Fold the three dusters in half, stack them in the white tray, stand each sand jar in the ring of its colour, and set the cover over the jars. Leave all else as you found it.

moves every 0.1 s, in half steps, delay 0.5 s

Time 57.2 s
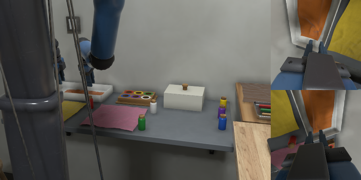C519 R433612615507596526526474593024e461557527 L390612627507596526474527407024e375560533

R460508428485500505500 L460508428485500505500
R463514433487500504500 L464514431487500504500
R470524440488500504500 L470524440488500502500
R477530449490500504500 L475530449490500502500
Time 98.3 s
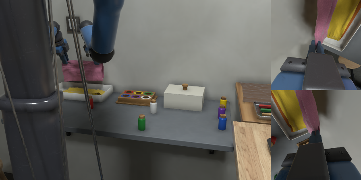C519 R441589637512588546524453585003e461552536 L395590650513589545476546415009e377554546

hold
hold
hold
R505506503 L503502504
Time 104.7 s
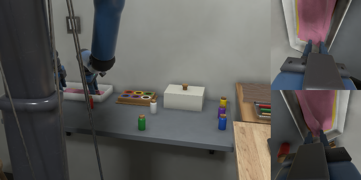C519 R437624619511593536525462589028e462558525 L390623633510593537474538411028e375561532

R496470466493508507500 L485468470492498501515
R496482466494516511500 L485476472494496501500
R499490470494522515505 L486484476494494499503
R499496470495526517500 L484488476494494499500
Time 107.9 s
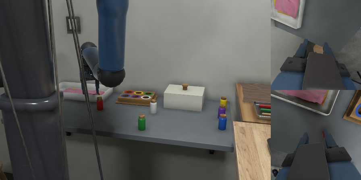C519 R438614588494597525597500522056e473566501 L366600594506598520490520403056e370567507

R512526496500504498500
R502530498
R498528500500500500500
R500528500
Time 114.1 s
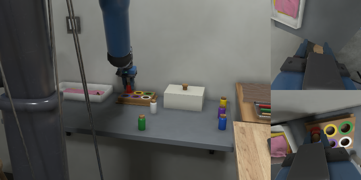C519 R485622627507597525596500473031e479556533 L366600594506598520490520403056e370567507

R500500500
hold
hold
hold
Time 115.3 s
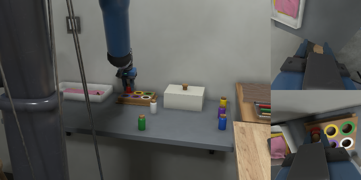C519 R485625627507597525596500473031e479555533 L366600594506598520490520403056e370567507

hold
hold
hold
R500490500
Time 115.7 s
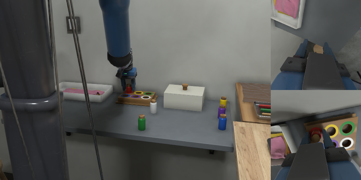C519 R485625627507597525596500473045e479555533 L367600594506598520490520403056e370567507

R500480500
R500468500
R500460500
R500456500
R501458492498502500500
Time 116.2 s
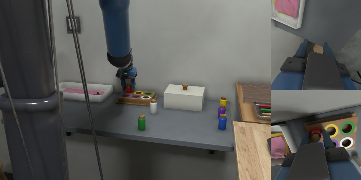C519 R485624627507597525596500473045e479556533 L366600594506598520490520403056e370567507

R507470458498512500500
R514484425500524500503
R516494402500530500500
R517498396500532500504
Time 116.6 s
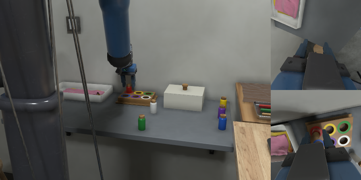C519 R485618627507597525596500473045e479556532 L366600594506598520490520403056e370567507

R517500396500532500500
R520500397500532498500
R518500398498532498500
R518502398498532500500
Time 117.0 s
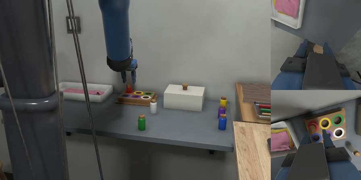C519 R486611618509597524593500464045e479560524 L366601594506598520490520402056e370567507

R518502398500532500500
R516500398500530500504
R515498396500530500500
R517500396498532500505
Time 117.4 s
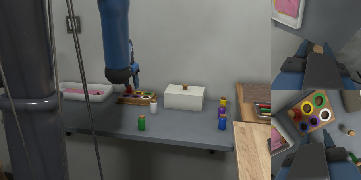C519 R490611596515597522582500443049e478566504 L367600594506598520490520403056e370567507

R518500398498532498500
R516500400500530498500
R516500398500530500500
R516500398500530500500
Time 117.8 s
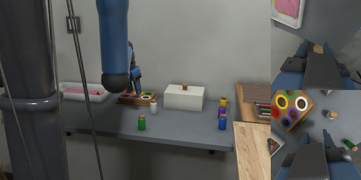C519 R494611573519597517567500425049e478567484 L366600594506598520490520403056e370567507

R517502404500530500500
R514506415498526500503
R508512448498516498500
R501516482
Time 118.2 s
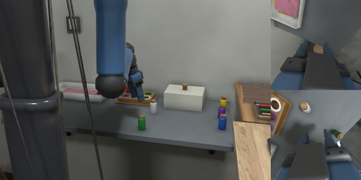C519 R498611551523597512547500412054e475564465 L366600594506598520490520403056e370567507

R500512498500500500500
hold
hold
hold
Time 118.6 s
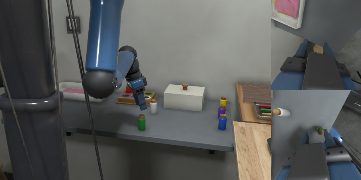C519 R501611530524597507527500404054e468557448 L366600594506598520490520403056e370567507

hold
hold
hold
hold
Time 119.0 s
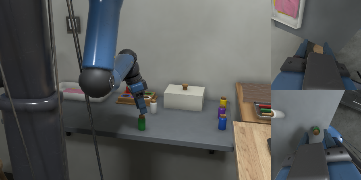C519 R501614527525597506524500403054e467556446 L367600594506598520490520403056e370567507

hold
R502506500
R502514502
R500522502
R500528502
R500530500
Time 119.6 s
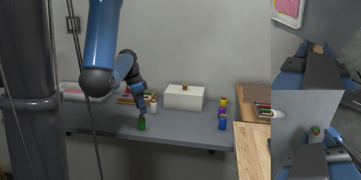C519 R501614527525597506525500403057e467556446 L366600594506598520490520403056e370567507

R500532500
R500532500
R500530500
R500524500
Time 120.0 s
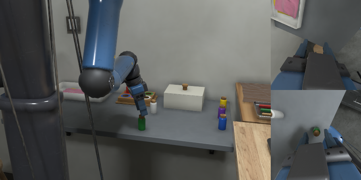C519 R501616528525597506525500403057e467556447 L366600594506598520490520403056e370567507

R500516500
hold
hold
R500500500
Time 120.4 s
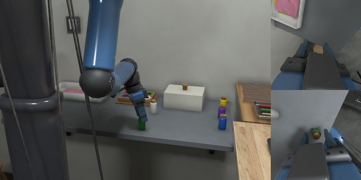C519 R501624528525597506525500403057e467556447 L366600594506598520490520403056e370567507

hold
hold
hold
R500500500500500500464
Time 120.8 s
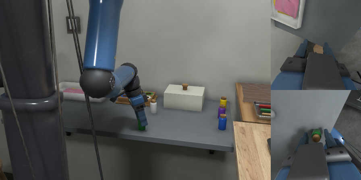C519 R501627528525597506525500403057e468557448 L366600594506598520490520403056e370567507

hold
hold
hold
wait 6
R500488500
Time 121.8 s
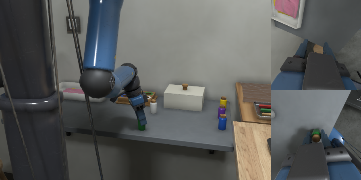C519 R501628528525597506525500403032e468557448 L366600594506598520490520403056e370567507

R500476500
R500460498
R500448498
R500444500
R500446502
R503450516502496500500
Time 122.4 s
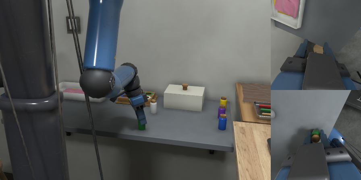C519 R501627528525597506525500403031e468556448 L366600594506598520490520403056e370567507

R504456534502490498500
R508474560500480498500
R509492582500474500500
R511500591500472500500
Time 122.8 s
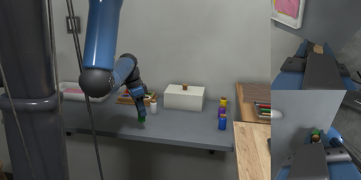C519 R501616528525597506525500403031e467556447 L366600594506598520490520403056e370567507

R511500593500470500500
R511498591500470500500
R511498589500470500500
R510498587500470500500
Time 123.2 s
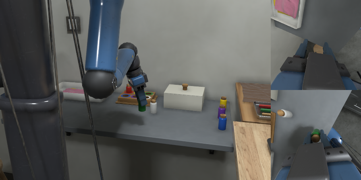C519 R502607535525596509533500405031e469559452 L366600594506598520490520403056e370567507

R511498589500470500500
R511498589502470500500
R509498590502472500500
R511498589500472500500
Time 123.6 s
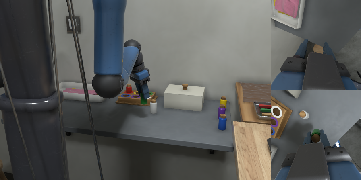C519 R505608555523596514553500415031e474565470 L367600594506598520490520403056e370567507

R510498587500470500500
R510498587500470500500
R509496590502470500500
R509496590502470502500
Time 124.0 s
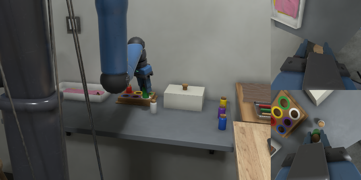C519 R507608575519596518571500429031e478567488 L366600594506598520490520403056e370567507

R510498585500472500500
R509504580500474500500
R507512568502476500500
R505520542502486500500
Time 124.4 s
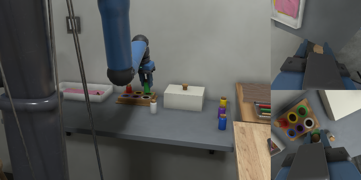C519 R509608595514597522585499447031e482565506 L366600594506598520490520403056e370567507

R502524514
R500528500
R500528498500500500500
R500524498
